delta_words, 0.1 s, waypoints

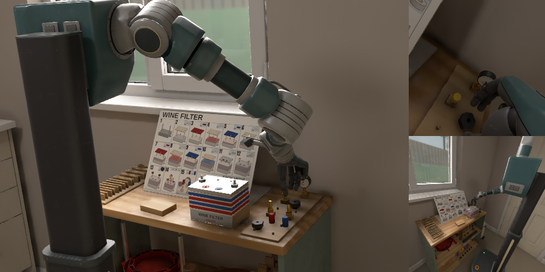R 218 627 1535, 0 100 -1, 58 1 82, 39, tips 15 20 125, 24 74 126, 7 74 126, -10 40 66, -21 39 59. Base. Camera 701, -2 27 96, 100 7 0

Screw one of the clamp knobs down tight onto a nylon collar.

R right 18 down 21 away 5 tipaway 1 ccw 3 open 1t500500500m500500500r500500500l500500500 B500500500
